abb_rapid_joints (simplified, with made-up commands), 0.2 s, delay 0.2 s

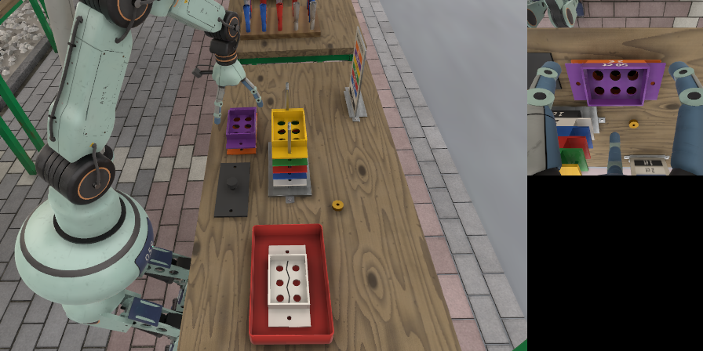R joints -55 19 104 -13 51 2, 263 383 118, 1 -1 -100, 50 87 0, 142, tips 0 -82 147, 71 41 147, -71 41 146. Torso joints 157. Base. Camera 405 -568 823, -5 68 -73, 100 1 -5
MoveAbsJ [-55.0,19.3,104.2,-12.6,50.8,2.4], v10, fine, tool0;
g_MoveTo 142.1;
Set_thumb [0.0,-82.3,147.1];
Set_index [71.1,40.6,146.6];
Set_middle [-71.5,40.6,146.2];
Set_torso [157.1];
Set_base [0.0,0.0,0.0];

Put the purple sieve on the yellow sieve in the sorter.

MoveAbsJ [-54.3,22.9,106.2,-13.5,44.9,3.3], v80, fine, tool0;
Set_thumb [0.0,-82.3,147.2];
Set_index [72.0,40.7,146.9];
Set_middle [-71.4,40.7,146.2];
Set_base [0.1,0.0,0.0];
